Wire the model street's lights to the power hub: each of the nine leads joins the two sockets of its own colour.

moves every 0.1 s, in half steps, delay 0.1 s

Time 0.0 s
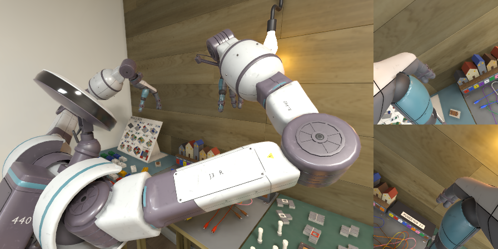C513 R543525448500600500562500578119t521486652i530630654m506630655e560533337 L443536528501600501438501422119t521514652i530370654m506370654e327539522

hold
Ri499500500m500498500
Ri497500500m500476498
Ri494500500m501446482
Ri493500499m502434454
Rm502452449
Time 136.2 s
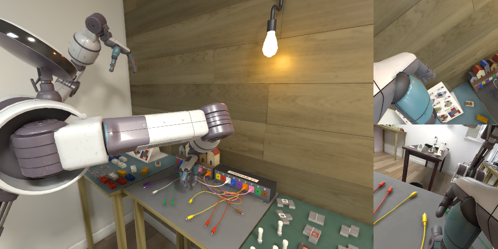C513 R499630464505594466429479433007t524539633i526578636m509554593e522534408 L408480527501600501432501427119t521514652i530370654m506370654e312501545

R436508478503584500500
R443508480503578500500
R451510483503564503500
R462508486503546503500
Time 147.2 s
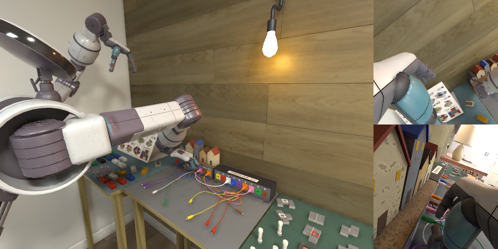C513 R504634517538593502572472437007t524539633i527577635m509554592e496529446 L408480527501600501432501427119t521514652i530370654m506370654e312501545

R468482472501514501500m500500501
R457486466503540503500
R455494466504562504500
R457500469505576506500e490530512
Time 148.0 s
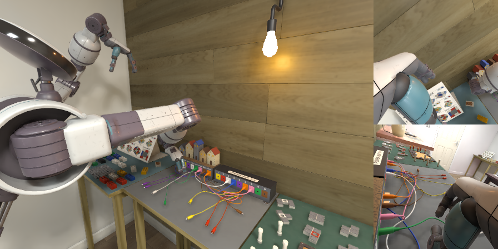C513 R488630504529594484510480403007t524538633i526578635m509554593e496536447 L408480527501600501432501427119t521514652i530370654m506370654e313502545

R464500470508586500500e532530467
R464500470507586499500e540526458
R464502470507586499500e547518445
R466504469506586500500e555514433
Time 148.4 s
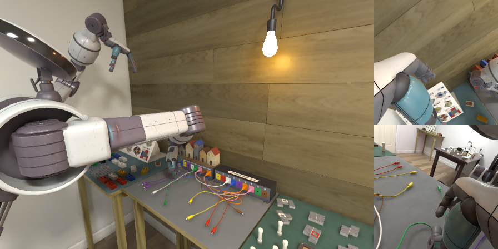C513 R480630498518595475453486413007t524538633i526578635m509554593e503541438 L408480527501600501432501427119t521514652i530370654m506370654e312502545

R466500469506588497500
R466502469506588497500
R466502469504586496500e563516398
R466504466503586497500e562514388
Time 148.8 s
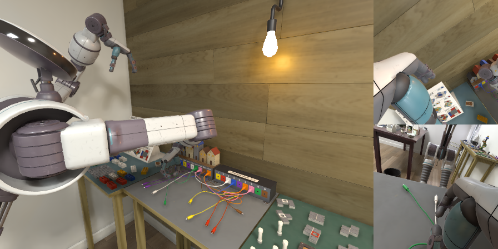C513 R473630493507596472415491448007t524538633i526578635m509554593e512541426 L408480527501600500432501427119t521514652i530370654m506370654e313502545

R466504466503586497500
R466504466502588496500
R467506468502586496500
R469508469502580496500
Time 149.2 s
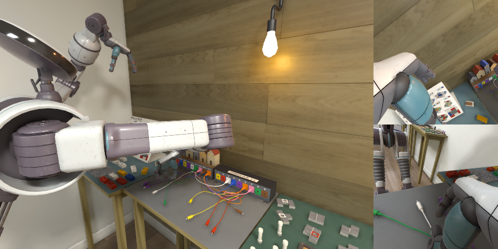C513 R466631486495596473400497505007t524538633i526578635m509554593e523542405 L408480527501600500432501427119t521514652i530370654m506370654e313502545

R471510472500568497500
R475508476500552500500
R484506485500534500500
R493504493
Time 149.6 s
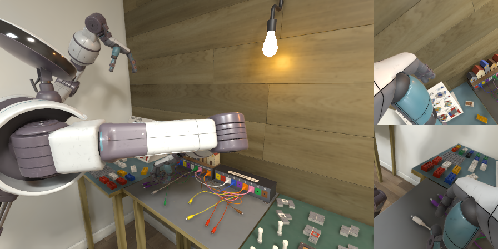C513 R459633481486596477414500551007t524538633i526578635m509554593e529538388 L408480527501600501432501427119t521514652i530370654m506370654e313502545

hold
hold
R500500500
R496504496500504500500
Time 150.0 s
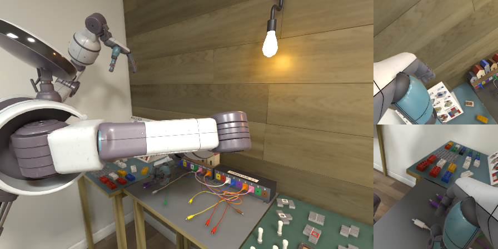C513 R458633480485596478417500556007t524538633i526578635m509554593e529537385 L408480527501600501432501427119t521514652i530370654m506370654e313502545

R489514485500512500500
R484526477500516500500
R480534472501518501500e504498480
R484534477501514501500e502500487
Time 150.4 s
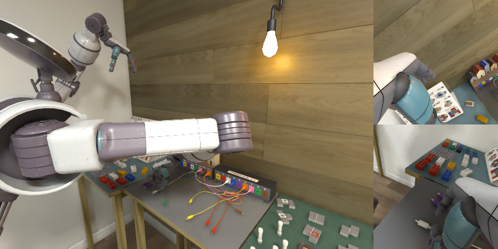C513 R456637477483596479422500563007t524538633i526578635m509554593e530537382 L408480527501600501432501427119t521514652i530370654m506370654e313502545

R491530487500508500500e502506493
R495524494
R497518497
R500510500
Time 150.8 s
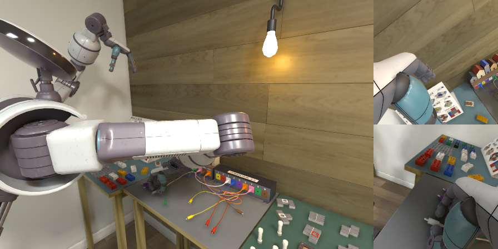C513 R454642474482596480426500567007t524538633i526578635m509554593e530538381 L408480527501600501432501427119t521514652i530370654m506370654e313502545

hold
hold
hold
hold
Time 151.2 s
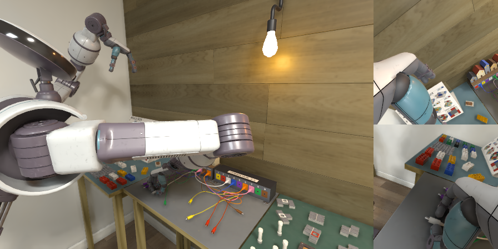C513 R454643474482596480426500567007t525538633i527578635m509554593e530538382 L408480527501600501432501427119t521514652i530370654m506370654e313502545

Rt499503501i500497501
Rt499504501i500495501
Ri500495500
Rt500503500i501495500
Ri501495500
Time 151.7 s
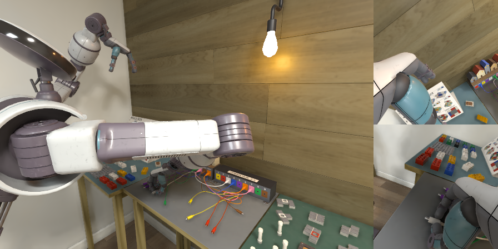C513 R454643474482596480426500567001t525542633i527573635m509554593e530538382 L408480527501600501432501427119t521514652i530370654m506370654e313502545

Ri501495500
Rt500499500i500500499
Rt500502499i500498498m500500498
Rt500504498i500496497m500499496
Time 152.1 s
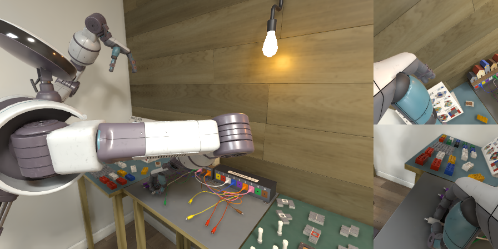C513 R454643474482596480426500567000t525542632i527570635m509554593e530538382 L408480527501600501432501427119t521514652i530370654m506370654e313502545

Rt500505499i501495498
Rt500506499i501494498m500500496
Rm500500496
Rm500500496
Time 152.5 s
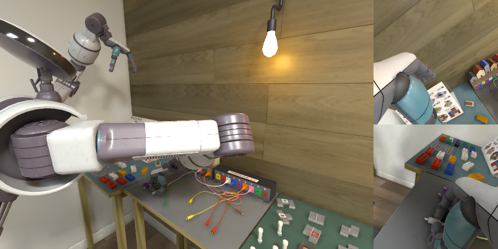C513 R454643474482596480426500567000t525543632i528569635m509554588e530538382 L408480527501600501432501427119t521514652i530370654m506370654e313502545

Rm500500496
Rt500506498m500500496
R500502500t501510496i502491495m500500496
R500496500t501513495i502488494m500500497
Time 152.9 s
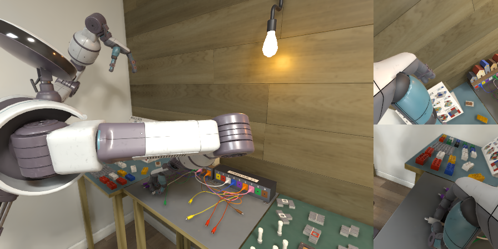C513 R454643474482596480426500567000t525544632i527569635m509554583e530538382 L408480527501600501432501427119t521514652i530370654m506370654e313502545

R499486501t501513494m500501497
R500474503t501512495
R504462507501484501500t501508497i501492497m500501498
R509450513501458504500t501506498i501494498m500501498
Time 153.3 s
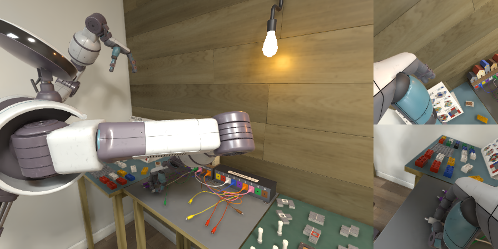C513 R454639474482596480425500566000t524544633i527569635m509555580e530537381 L408480527501600501432501427119t521514652i530370654m506370654e313502545

R516450523503434506500t501507497i501494497m500501499
R526460536501420507500t501508496i501492496
R530476544500414508500t502510495i502491495
R532486546498412507500t502511494i502490494e459514626
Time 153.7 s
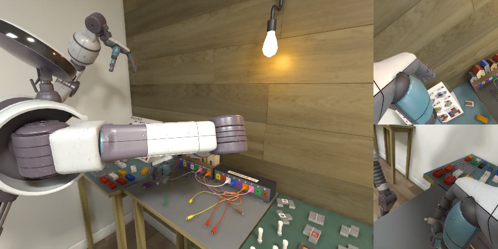C513 R458630479489596475403495525000t524544633i527569636m509556578e528540390 L408480527501600501432501427119t521514652i530370654m506370654e313502545

R534494545498412507500t502513494i502488493e448508633
R535494547497410506500t502514493i503487493
R535500547497410506500
R535502547496410504500
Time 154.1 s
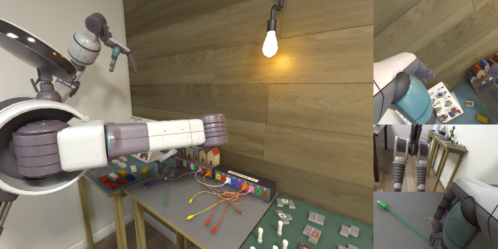C513 R466629488500596472407489464000t524544633i531568635m509556578e519543415 L408480527501600501432501427119t521514652i530370654m506370654e313501545

R535504544494412503500
R535504544493412501500
R534504542494410500500e429482591
R534504542493410498500t505514492i496489493e426454585
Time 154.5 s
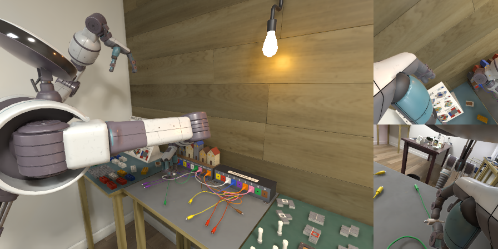C513 R474630497513595473445484418000t523544633i534566635m509556578e505544436 L408480527501600501432501427119t521514652i530370654m506370654e313502545

R537504542493410498500e434452570
R538504541492410497500e447464552
R538506538493410496500e463468534
R538508538493412496500e474464522
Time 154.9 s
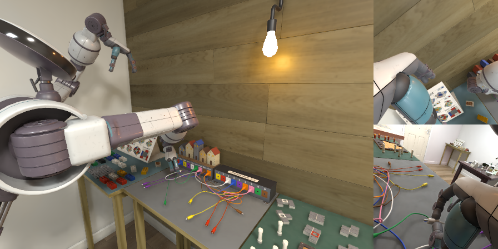C513 R482631506527594481504479402000t524544633i532567635m509556578e493537449 L408480527501600501432501427119t521514652i530370654m506370654e312501545

R540506540495414494500
R537508537495418494500
R533508532496428493500e507474490
R529508528497446494500
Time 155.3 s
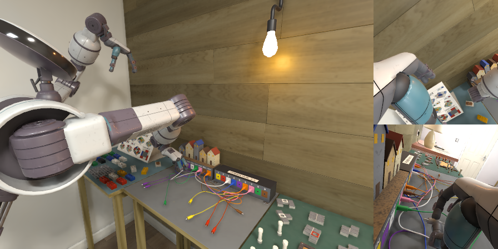C513 R491633515537593497560474425000t524544633i532567635m509556578e490529452 L408480527501600501432501427119t521514652i530370654m506370654e313502545

R521508519500466497500
R510504510501484499500t505515492
R503502503t505513493i497490494
R500500500t505509495i497493496
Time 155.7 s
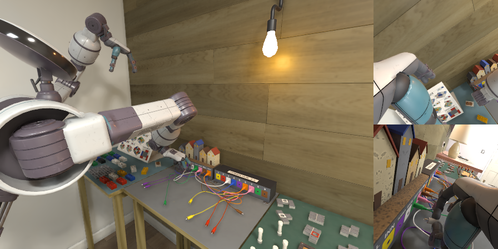C513 R494634517538593502571473435000t525544633i532567635m509556578e490528451 L408480527501600501432501427119t521514652i530370654m506370654e313502545

Rt503507496i498495497
Rt501507497i501496498
hold
hold
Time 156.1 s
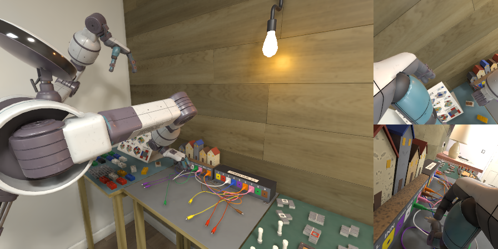C513 R494633518538593503571473435000t527544633i528569636m509556578e491527451 L408480527501600501432501427119t521514652i530370654m506370654e313502545

hold
R510504510499498501500
R516506520497498503500
R523506528497496503500
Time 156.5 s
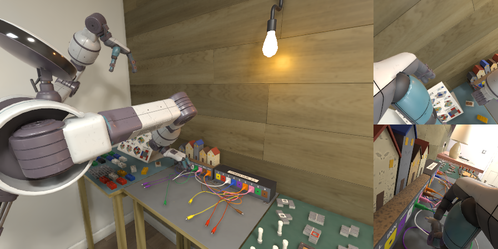C513 R495634519537593502572473436000t526544633i528569636m509556578e490528451 L408480527501600501432501427119t521514652i530370654m506370654e313502545

R523504528497496503500
R519502521
R512500513i501494497
R507500507500498500500
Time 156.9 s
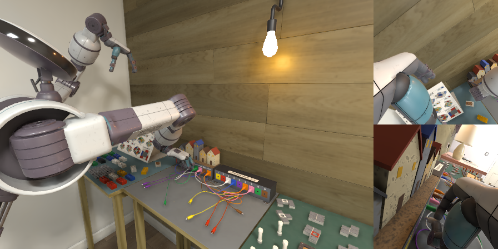C513 R499635524536593501573473437000t526544633i528569636m509556578e489530452 L408480527501600501432501427119t521514652i530370654m506370654e313502545

R505498506
R504500504
R504500504
R505500506
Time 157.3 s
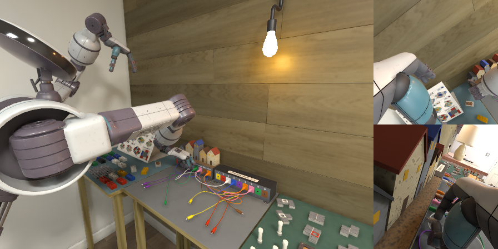C513 R500635525535594501574473438000t526544633i528569636m509556578e489530452 L408480527501600501432501427119t521514652i530370654m506370654e313502545

R507500507t501508496i501492496
R508500509t501510495i501491495
R508502512t502511494i502490494
R508502512t502512493i502488493
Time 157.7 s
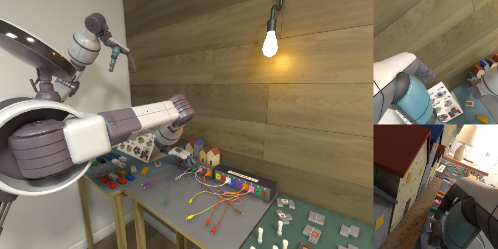C513 R501635526536593501573473438000t525545633i527569636m509556578e488530453 L408480527501600501432501427119t521514652i530370654m506370654e313502545

R508502512t503514493i503487492
R510502510
R508502512
Ri501486492
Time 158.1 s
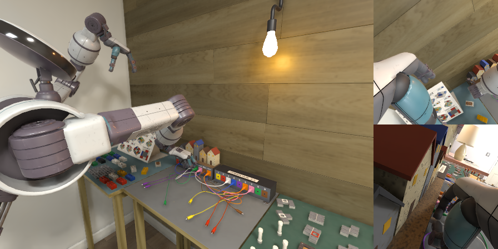C513 R502635526535593501573473438000t525545632i530570636m509556578e488531453 L408480526501600501432501427119t521514652i530370654m506370654e313502545

hold
hold
hold
R503500503t504510495i502489494
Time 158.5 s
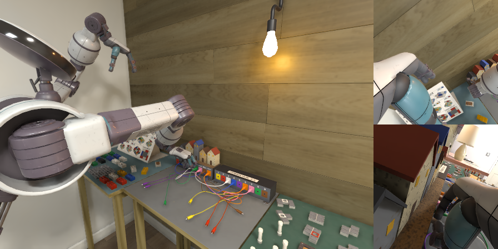C513 R502635527536593501573473438000t523545632i528570636m509556578e488531453 L408480527501600501432501427119t521514652i530370654m506370654e313502545

R500500500t501503498i500496498
Rt499500500i499500500
R499500501t499499500i499501500
R495500494503500500500t500499500
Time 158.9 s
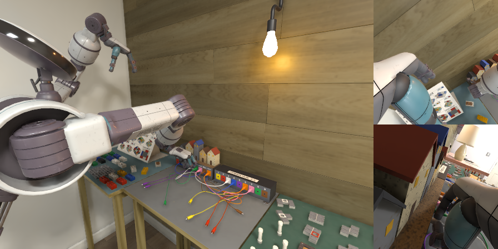C513 R502634527536593501573473438000t523544632i527571636m509556578e488530453 L408480527501600501432501427119t521514652i530370654m506370654e313502545

R488502487507500499500t500499500i500501500
R484502480516498496500t500497500i500503500
R482502478526498495500t500496500i500504500
R488502481531498495500t500497500i500504499e538500465
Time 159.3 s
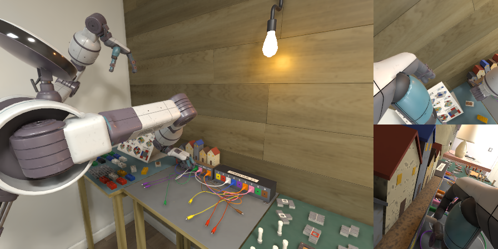C513 R499635524538592512573478436003t523542632i528574636m509556578e492528450 L408480527501600500432501427119t521514652i530370654m506370654e313502545

R492504488531500495500t501499500m500499506e541520462
R496506493520500498500i499501499m500499507e529520473
R499502499t501501501i499500500m500500507e512510489
Rm500500508
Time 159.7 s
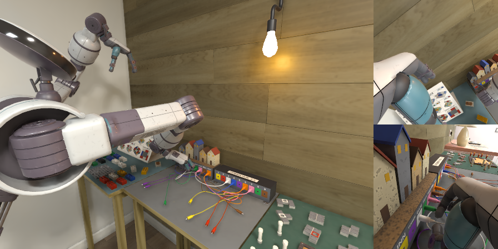C513 R498635523539588526573487433004t524540632i527576635m509555584e497531445 L408480527501600501432501427119t521514652i530370654m506370654e312502545

Rm500500507
Rt500498500i499502500
R497496494t500497500m500500503
R492492488i500502500
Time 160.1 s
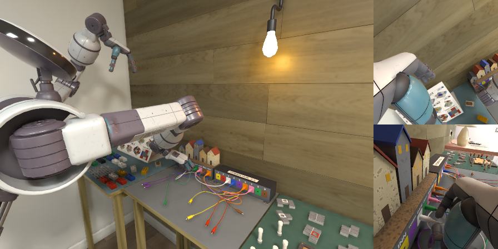C513 R498635523539588525573486433005t524540633i526577635m509555592e498531444 L408480527501600501432501427119t521514652i530370654m506370654e312502545

R482484484
R472482479500504500500
R457484477501528501500
R447488478501556504500
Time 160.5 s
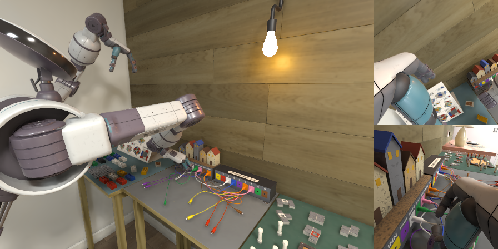C513 R492631518541588523568487428007t524538633i526578636m509555593e498530444 L408480527501600501432501427119t521514652i530370654m506370654e312502545

R445494485501574507500e462538541
R452498490501582507500e456524544
R456500491501586507500e452510545
R456500491504588507500e465514530
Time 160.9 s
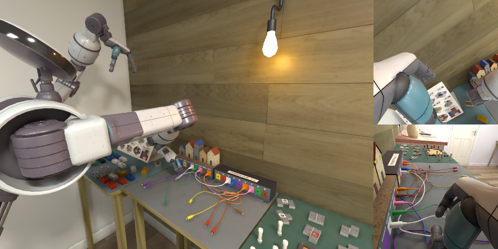C513 R483630515544590504529491405007t524538633i526578636m509555593e492534450 L408480527501600501432501427119t521514652i530370654m506370654e313502545

R459498491505588506500e484528512
R459500489505588506500e504540496
R462502489507586504500e519538482
R462500489507586504500e529530473
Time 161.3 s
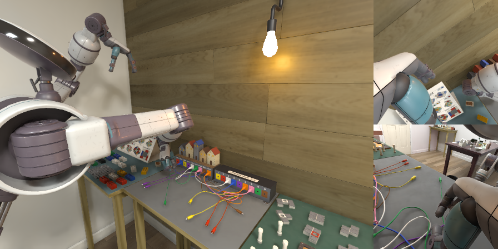C513 R474630512537591482468495405007t524538633i526578636m509555593e488539454 L408480527501600501432501427119t521514652i530370654m506370654e312502545

R464500487508588503500e541522462
R462500486508588503500
R462500486510588502500
R462500486508586500500
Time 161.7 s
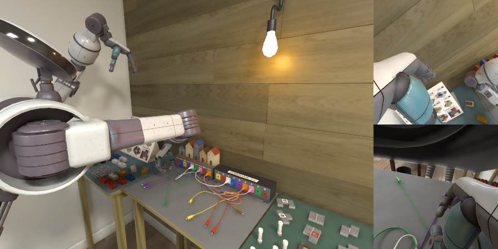C513 R465630508520593469416500446007t524538633i526578636m509555593e499544443 L408480527501600501432501427119t521514652i530370654m506370654e312502545

R464502485508586500500
R464502485507588499500
R465502483507588499500e569486403
R464502482507588496500
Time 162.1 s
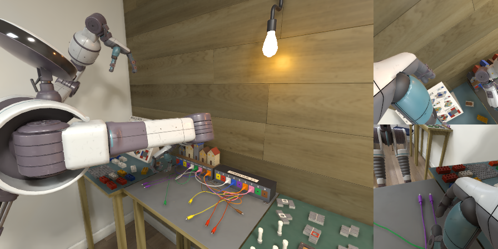C513 R457631506505594466400504496008t524538633i526578636m509555593e509544431 L408480527501600500432501427119t521514652i530370654m506370654e312502545

R464504482507588496500
R461506482507586496500
R464508482504582496500
R467506485503576497500
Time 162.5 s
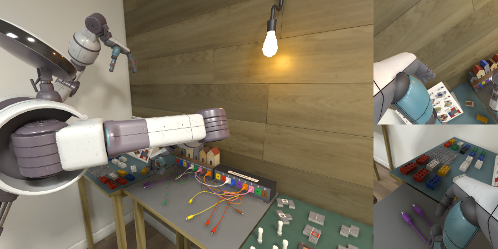C513 R448632502489595472420508559008t524538633i526578636m509555593e521535411 L408480527501600500432501427119t521514652i530370654m506370654e312502545

R472506488503562497500
R476506489503544497500
R486504494501524499500
hold
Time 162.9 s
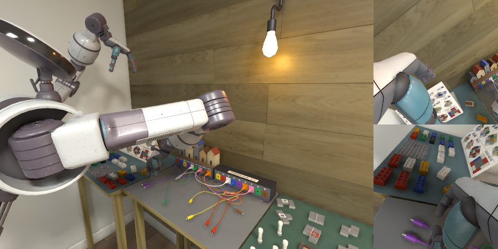C513 R443633500483596477443509581008t524538633i526578636m509555593e521524409 L408480527501600501432501427119t521514652i530370654m506370654e312502545

R500500500
hold
R499502499
R490508493
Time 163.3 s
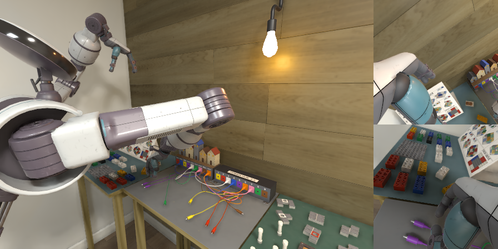C513 R443633500482596477444509582008t524538633i526578636m509555593e520522409 L408480527501600501432501427119t521514652i530370654m506370654e313502545

R482518484
R475526479
R475532479
R484532485
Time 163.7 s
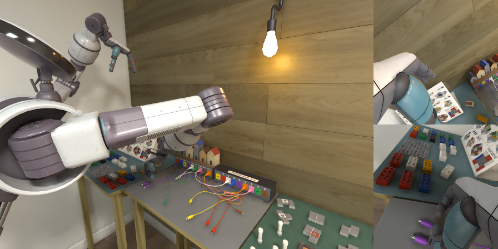C513 R439637496482596477444509582008t524538633i526578636m509555593e520522410 L408480527501600501432501427119t521514652i530370654m506370654e312502545

R492528491
R497520497
R499512499
R500508500
